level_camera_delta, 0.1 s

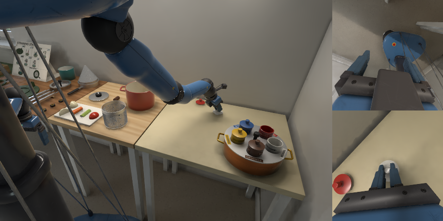R 322 592 971, 50 82 29, 50 1 -87, 16. L -587 564 636, 0 100 0, 100 0 -5, 94. Base. Camera 627, 0 53 85, 100 -1 0

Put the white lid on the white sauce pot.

R503485499500500500492 L500500500 B500500500
